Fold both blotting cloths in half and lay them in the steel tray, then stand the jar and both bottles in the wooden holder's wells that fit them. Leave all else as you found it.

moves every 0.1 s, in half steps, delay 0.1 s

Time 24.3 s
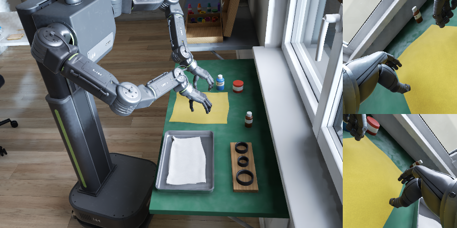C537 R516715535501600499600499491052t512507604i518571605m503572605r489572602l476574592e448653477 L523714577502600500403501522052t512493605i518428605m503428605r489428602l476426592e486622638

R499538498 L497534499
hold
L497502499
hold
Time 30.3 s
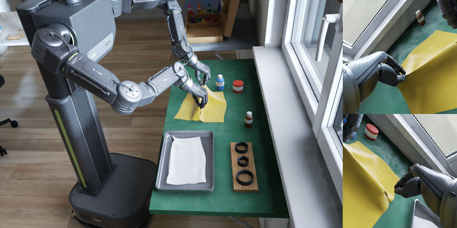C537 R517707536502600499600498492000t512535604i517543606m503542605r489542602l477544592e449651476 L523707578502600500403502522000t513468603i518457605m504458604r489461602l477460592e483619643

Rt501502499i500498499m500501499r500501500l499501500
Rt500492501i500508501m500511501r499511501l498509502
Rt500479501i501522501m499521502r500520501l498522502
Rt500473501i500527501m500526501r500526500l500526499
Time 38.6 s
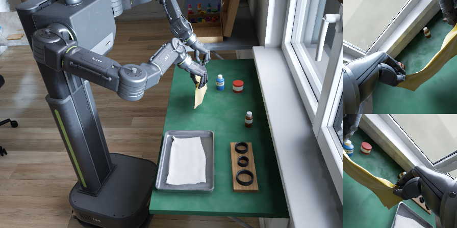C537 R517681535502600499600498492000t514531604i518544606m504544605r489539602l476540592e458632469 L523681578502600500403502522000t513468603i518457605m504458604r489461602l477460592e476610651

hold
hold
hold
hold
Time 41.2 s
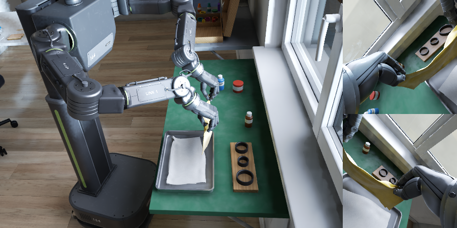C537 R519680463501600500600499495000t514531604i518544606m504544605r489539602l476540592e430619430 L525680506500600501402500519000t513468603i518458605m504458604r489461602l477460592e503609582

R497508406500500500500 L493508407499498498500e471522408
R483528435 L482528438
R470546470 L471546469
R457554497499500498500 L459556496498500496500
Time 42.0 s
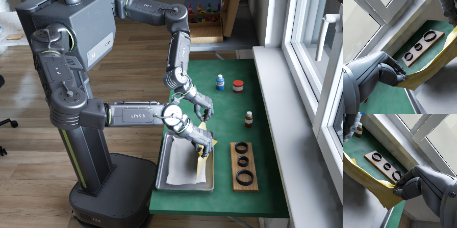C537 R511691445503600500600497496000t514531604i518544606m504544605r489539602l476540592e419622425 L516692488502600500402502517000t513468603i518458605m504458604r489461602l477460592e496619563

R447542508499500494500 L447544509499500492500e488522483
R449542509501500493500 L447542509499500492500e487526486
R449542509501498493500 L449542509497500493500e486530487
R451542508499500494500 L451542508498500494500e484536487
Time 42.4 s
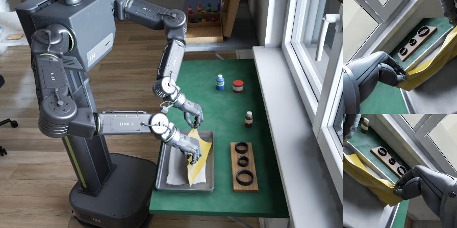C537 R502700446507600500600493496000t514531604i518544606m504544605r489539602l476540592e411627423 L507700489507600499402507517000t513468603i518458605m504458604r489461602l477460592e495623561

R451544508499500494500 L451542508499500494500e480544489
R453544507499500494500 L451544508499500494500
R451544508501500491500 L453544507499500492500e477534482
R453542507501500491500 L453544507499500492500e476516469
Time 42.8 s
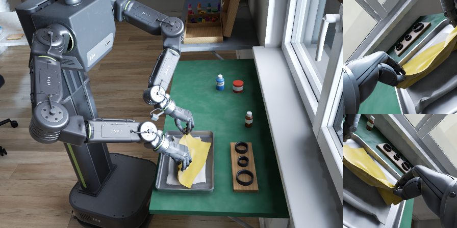C537 R493708447511599500599489496000t514531604i518544606m504544605r489539602l476540592e404631423 L498708490511599498402511517000t513468603i518458605m504458604r489461602l477460592e491631559

R453542507499500492500 L453542507499500492500e475504461
R459538507499500494500 L459536507499500494500e476498460
R466530506500500496500 L466530506498500496500e479500466
R478518505 L480518504499500498500
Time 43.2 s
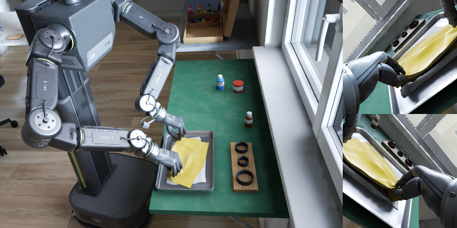C537 R485715448516599499599484496000t514531604i518544606m504544605r489539602l476540592e396637423 L490716491516599497403516517000t513468603i518458605m504458604r489461602l477460592e487633553

R491506504499500498500
hold
L499498503
hold
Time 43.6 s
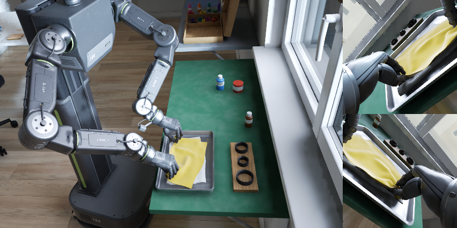C537 R483718448517598499598483496000t514531604i518544606m504544605r489539602l476540592e394638424 L488718491517599497403517517000t513468603i518458605m504458604r489461602l477460592e485633550

hold
hold
R500498504 L500498504
L501500506
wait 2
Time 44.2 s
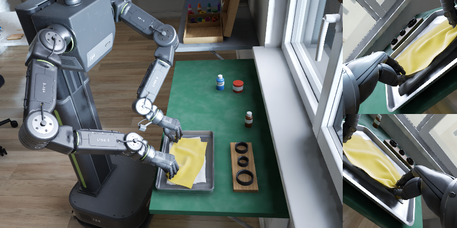C537 R483718448517598499598483496000t514531604i518544606m504544605r489539602l476540592e394638424 L488718492517599497403517517000t513468603i518458605m504458604r489461602l477460592e485633550

hold
R499500503 Li499506498
Rt499504498i499499499m499502499r499506501l499505501 Lt501498499i499500500m500496501r500494501l498495501
Rt499493500i499510500m499511500r499514501l498516501 Lt500509501i499488501m500488501r499486501l497486501
Rt499485501i500521501m500517500r499520500l500521500 Lt500516502i499483501m500485501r499479500l499477500
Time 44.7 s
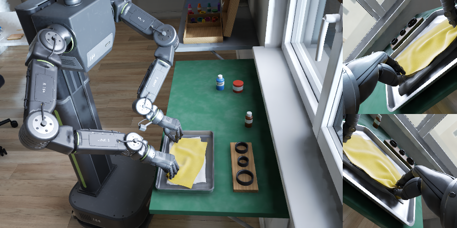C537 R483718448517598499598483496001t514532604i518545605m503546605r489542603l476543593e394639424 L488718492517599497403517517000t513468603i518457605m504456605r489458603l476457593e486633551

Rt499484501i500516500r500518500l501520499 Lt500516501i500486500m500484500r500480500l501483499
Ri500509499m500509500r501511499l502511499 Li500489499r501489499l502492499
Rt500496500r501506499l501504499 Lt500504500m500494500l501495499
hold
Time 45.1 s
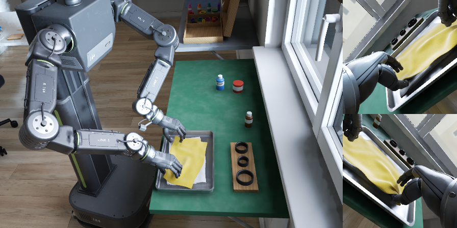C537 R483718448517598499598483496033t512516604i518562605m503562605r489562602l476565592e394639424 L488718492517599497403517517033t513484604i517439605m504438605r489437602l476438592e486633551

Ri500501500
Lr500499500
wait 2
R499486503500500504500 L499486503502500504500
R501472502500500511500 L499474503502500510500e515488515
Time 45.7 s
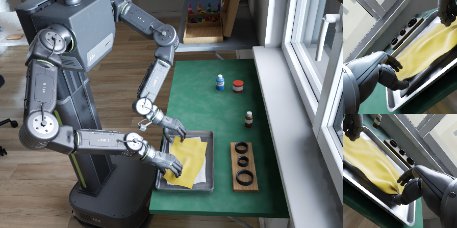C537 R483718448517598499598483496035t513515605i518563605m503563605r489564602l477565592e394639424 L488718492517599497403517517035t513485605i517437605m504437605r489436602l476434592e486633550

R501456502501500517500 L501458502503500516500e525482528
R503450501501500522500 L501450502502500521500e528484536
R501452502501500522500 L503452501502500521500e525486533
R501460502502500519500 L503460501503500516500e517490525
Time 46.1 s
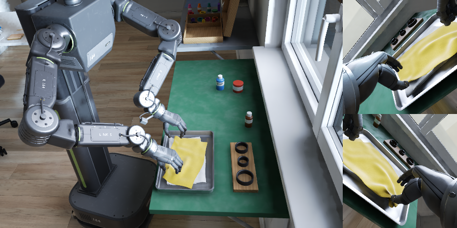C537 R483711448507600500600493496035t513516605i518563605m503563605r489564602l477565592e397633422 L488711492507600499402507517035t513485605i517437605m504437605r489436602l476434592e489630555

R499474503501500513500 L500474500502500510500
L498488501
hold
hold
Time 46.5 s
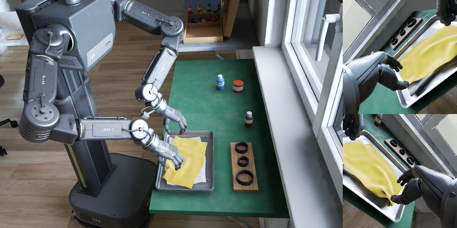C537 R483707448500600500600500496035t513516605i518563605m503563605r489564602l477565592e399628421 L488707492501600500402500518035t513485605i517437605m504437605r489436602l476434592e492629558

hold
B503507506
L499498503 B507520517
B512534528
B515545537
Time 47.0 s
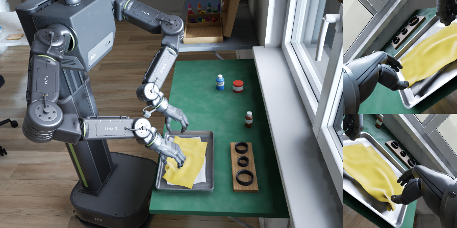C537 R487707452500600501600500498035t513516605i518563605m503563605r489564602l477565592e405628424 L491707496501600501401501515035t513485605i517437605m504437605r489436602l476434592e494629563

R504496509 B517552543
B518556547
B519556547
B517552543
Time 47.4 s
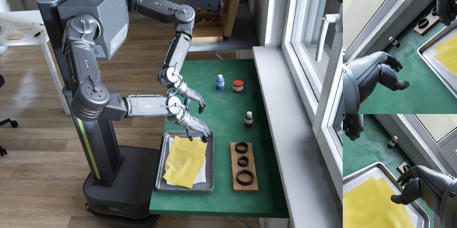C537 R513707485500600500599500510035t513516605i518563605m503563605r489564602l477565592e434628444 L512707528500600500400500503035t513485605i517437605m504437605r489436602l476434592e505629594

B515544537
B511533528
B507520517
hold
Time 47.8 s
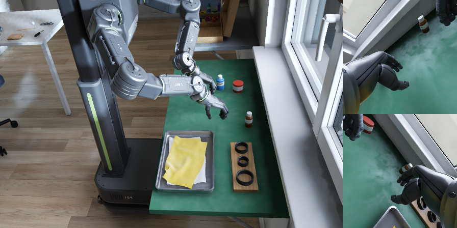C537 R532707515500600500598500521035t513516605i518563605m503563605r489564602l477565592e458628466 L526707558500600500400500492035t513485605i517437605m504437605r489436602l476434592e512629622

hold
hold
hold
hold
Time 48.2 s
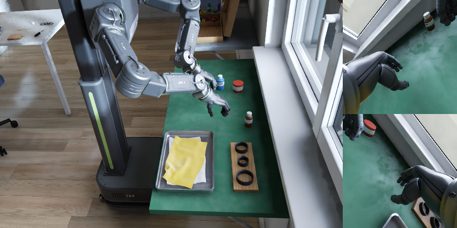C537 R533707516500600501597500522035t513516605i518563605m503563605r489564602l477565592e460628468 L526707560501600501400501491035t513485605i517437605m504437605r489436602l476434592e513629625

hold
hold
hold
hold
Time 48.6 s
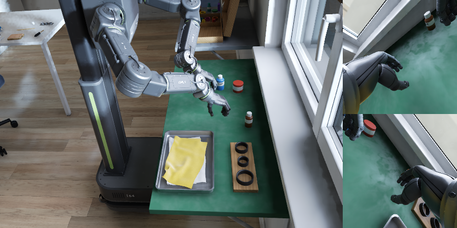C537 R534707517500600500597500522035t513516605i518563605m503563605r489564602l477565592e460628468 L527707560500600500400500491035t513485605i517437605m504437605r489436602l476434592e513629625

hold
hold
R515492500500504500500t500499500i500501500m500501500r500501500l500502500 L507492517500508500500t500502500i500498500m500498500r500498500l501499500
R532484499500510500500t500497500i500503500m500503500r500502500l500503500 L517484534500518500500t500503500i500497500m500497500r500497500l501498500
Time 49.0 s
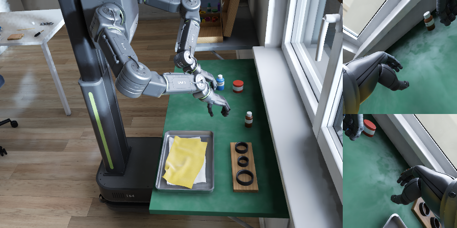C537 R534707517500600500597500522035t513516605i518563605m503563605r489564602l477565592e460628468 L527707560500600501400501491035t513485605i517437605m504437605r489436602l476434592e513629625

R554474499500516500500i500503500m500503500r500503500l500503500 L530474555500530500500t500505500i500496500m500496500r500496500l500496500
R566470498498520501500 L541466570500536500500t500502500i500498500m500498500r500498500l500498500e521446589
R577464497499524498500t500496500i500503500m500503500r500504500l500503500 L545462579498540501500t500505500i500495500m500495500r500495500l500494500e516438600
R584464497499526498500t500497500m500502500r500502500 L545460581498542501500t500502500i500498500m500498500r500498500l500498500e508436601
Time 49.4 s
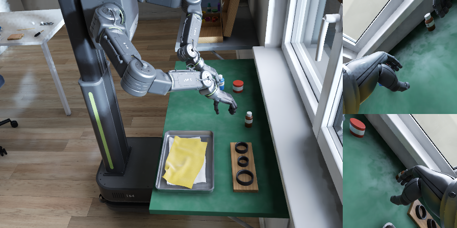C537 R542703516499600501599501514041t512513605i518566605m503566605r489567602l476568592e465628470 L532703568501600501400501506043t513489605i518433605m504433605r489433602l477431592e516623636

R585468496499526498500t500495500i500505500m500504500r500504500l501502500 L545462581500544500500t500507500i500493500m500493500r500493500l500494499
R583476495497524499500t500498500i500502500m500502500r500502500l501502500 L545464579501544502500t500502500i500498500m500498500r500498500l500499500
R574492495497522499500t500496500i500504500m500504500r500504500l500504500 L545478579501542502500t500507500i500493500m500494500r500494500l500495499
R562508497499518498500 L540496572499538503500t500503500i500498500m500498500r500498500l500499500e480490580
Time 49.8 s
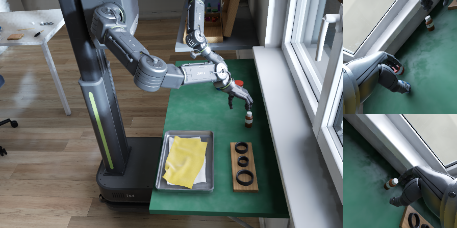C537 R557698515499600500600501498049t512509605i518570605m503570605r489571602l477571592e474628476 L540697582501600500406501533054t512494605i518427605m504427605r489427602l477425592e516612654

R540526498499512498500 L528524551500526500500t500505500i500496500m500495500r500495500l500496499
R520534500 L514544529500514500500m500497500
R504528498 L502538510
Li500499500
